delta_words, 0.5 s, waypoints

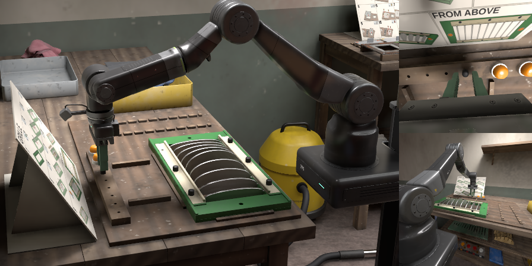R -250 706 1591, 0 100 1, -30 -1 96, 27. Base. Camera 1625, 0 36 93, 100 0 0

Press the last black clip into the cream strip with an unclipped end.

R down 14 tipaway 0 B500500500
